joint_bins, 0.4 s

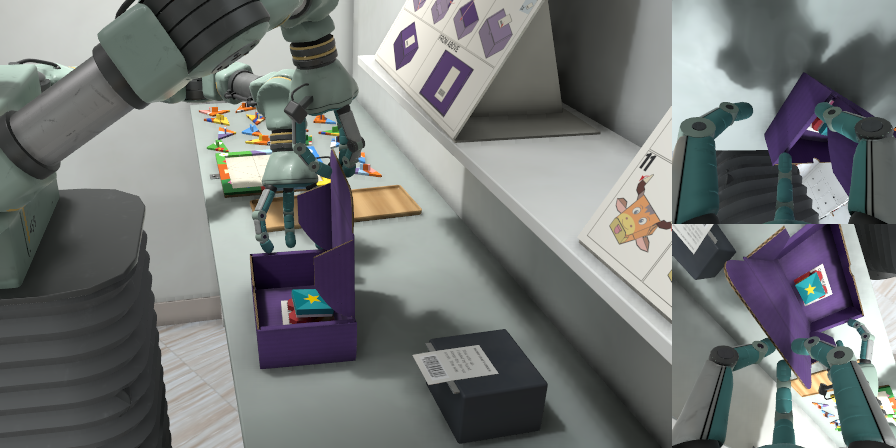R joints 126 8 -109 87 -93 93 105, 511 15 1011, 21 0 -98, -48 87 -11, 21, tips 0 -19 147, 16 9 146, -16 9 146. L joints 82 47 -81 112 -109 88 7, 456 137 829, -1 -40 -92, 86 -46 19, 81, tips 0 48 147, 41 -24 147, -43 -23 147. Torso joints 234. Base. Camera 350 -920 1386, 15 88 -44, 99 -16 1

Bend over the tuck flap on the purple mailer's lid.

128 129 128 129 128 128 128 39 128 128 128 128 128 128 128 128 128 128 128 128 128 128 128 128 139 128 128 128 128 128 128 130 128 127 128 128 128 128
